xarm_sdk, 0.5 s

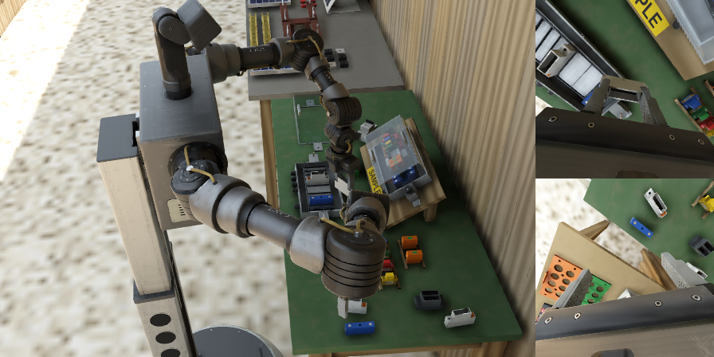R 396 -350 228, 0 0 -100, 75 66 0, 110. L 521 183 121, 13 6 -99, 45 -90 1, 47. Base. Camera 97 -1163 1329, 10 76 -65, 98 -17 -5
right.set_servo_cartesian([395.8, -349.6, 227.9, -180.0, 0.0, 131.3])
right.set_gripper_position(850)
left.set_servo_cartesian([520.5, 183.4, 121.4, 179.6, -8.3, 26.5])
left.set_gripper_position(362)
base.move(0.0, 0.0, 0.0)

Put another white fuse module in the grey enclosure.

right.set_servo_cartesian([396.0, -349.8, 227.7, -180.0, 0.1, 131.3])
left.set_servo_cartesian([476.1, 300.4, 141.4, 179.6, -8.0, 72.5])
left.set_gripper_position(285)
